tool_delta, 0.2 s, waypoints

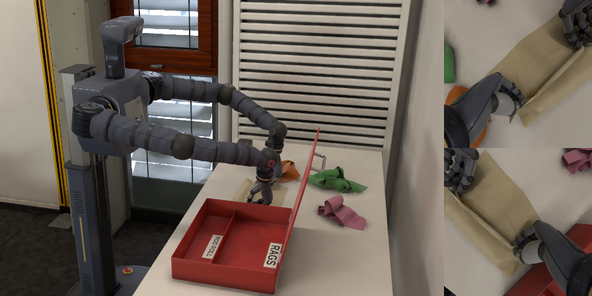R 105 919 1710, -69 70 18, 72 69 3, 0, tips 15 44 122, 21 55 126, 5 53 125, -12 49 122, -28 51 109. L 159 919 1901, -66 74 14, -65 -66 38, 0, tips 14 -43 123, 21 -53 125, 3 -51 124, -12 -48 121, -28 -49 109. Base. Camera 1747, 0 38 93, 100 0 0

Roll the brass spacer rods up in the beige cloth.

R499503497500500500500t503516493i500488496m500496498r500500500 L499499499t502484493i499512495m501504498r500500500l500500500 B500500500
